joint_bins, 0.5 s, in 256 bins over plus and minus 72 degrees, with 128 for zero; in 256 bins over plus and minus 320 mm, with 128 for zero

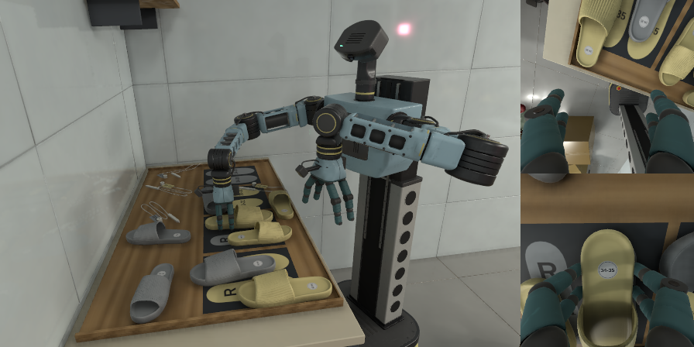R joints 79 27 -88 79 -99 85 -18, 532 -114 28, 0 0 -100, -34 -94 0, 59, tips 19 -37 131, 19 39 131, -19 41 131, -19 -40 131. L joints 102 66 -85 120 -78 101 -34, 397 246 200, 0 0 -100, 0 -100 0, 112, tips 19 66 131, 19 -66 131, -19 -66 131, -19 66 131. Torso joints 637. Base. Camera 904 852 599, -44 -82 -37, -88 48 -3

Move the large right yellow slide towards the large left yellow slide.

128 128 128 128 128 128 128 102 128 128 128 128 128 128 128 128 128 128 128 128 128 128 128 128 128 128 128 255 128 128 128 128 128 128 128 128 128 128 128 128 128 128 128 128
